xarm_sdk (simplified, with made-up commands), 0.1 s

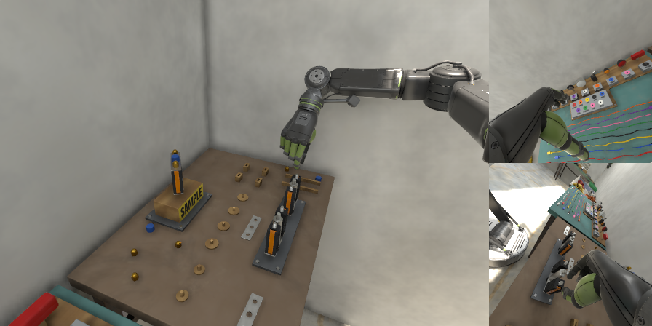R 334 -537 152, 1 1 -100, 37 93 1, 8, tips 15 30 124, 15 63 125, 7 43 74, -10 40 66, -21 40 59. L 511 319 382, 0 0 -100, -100 0 0, 96, tips 15 12 123, 21 -106 124, 4 -106 125, -13 -107 122, -28 -104 102. Base. Camera 401 137 547, 11 -85 -52, -99 -14 3
right.set_servo_cartesian([333.6, -536.8, 152.4, 179.4, 0.6, 158.2])
right.set_gripper_position(70)
right.move_thumb(14.8, 30.3, 123.9)
right.move_index(15.4, 63.3, 125.2)
right.move_middle(6.7, 43.1, 74.2)
right.move_ring(-9.7, 40.2, 66.0)
right.move_little(-21.1, 39.6, 59.0)
left.set_servo_cartesian([511.4, 319.0, 382.3, 179.9, 0.0, -90.0])
left.set_gripper_position(850)
left.move_thumb(15.0, 12.0, 123.1)
left.move_index(21.1, -105.6, 124.2)
left.move_middle(4.0, -106.2, 125.3)
left.move_ring(-12.5, -106.9, 121.5)
left.move_little(-28.1, -104.4, 102.2)
base.move(0.0, 0.0, 0.0)

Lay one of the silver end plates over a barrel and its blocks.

right.set_servo_cartesian([333.7, -537.0, 161.0, 179.5, 0.5, 158.2])
right.move_thumb(14.6, 30.4, 123.9)
right.move_index(15.9, 63.7, 125.2)
right.move_middle(6.6, 43.1, 74.5)
right.move_ring(-9.8, 40.1, 66.1)
right.move_little(-20.8, 39.6, 59.1)
base.move(0.0, 0.1, 0.0)
